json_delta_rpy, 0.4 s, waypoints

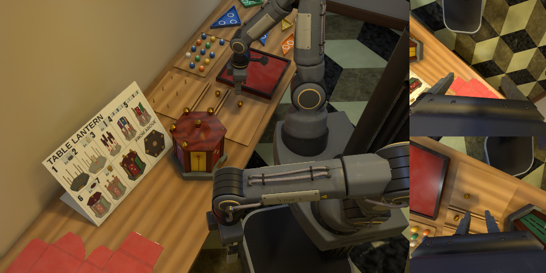R 228 -419 959, 0 0 -100, 21 98 0, 33. L 435 222 1124, 0 0 -100, 0 100 0, 110. Base. Camera 556 573 1987, -12 -60 -79, -98 20 0

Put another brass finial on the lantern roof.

{"right": {"position": {"x": -31.4, "y": -34.5, "z": -64.0}, "rotation": {"roll": -0.3, "pitch": -0.1, "yaw": 17.0}}, "left": {"position": {"x": -0.2, "y": 0.0, "z": 0.0}}}
